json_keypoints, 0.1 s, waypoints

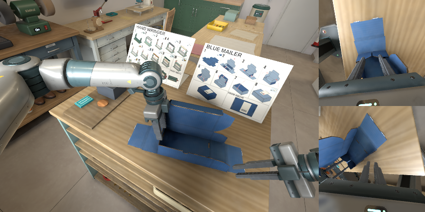R 463 -236 90, 14 61 -78, -74 -46 -49, 16. L 569 48 70, -1 -21 -98, 100 -4 0, 52. Base. Camera 188 2 576, 71 12 -69, 22 -97 6
{"right": {"points": [447.3, -309.5, 183.5, 476.8, -227.8, 98.8, 450.2, -244.3, 81.2]}, "left": {"points": [570.3, 72.7, 187.8, 605.6, 46.4, 70.4, 533.3, 49.3, 70.3]}, "base": [0.0, 0.0, 0.000]}

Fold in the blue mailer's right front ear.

{"right": {"points": [455.4, -293.0, 157.0, 477.8, -218.6, 65.0, 464.3, -229.5, 55.0]}, "left": {"points": [571.9, 71.1, 176.2, 607.3, 47.3, 58.4, 535.2, 49.9, 58.3]}, "base": [0.2, -0.3, 0.000]}
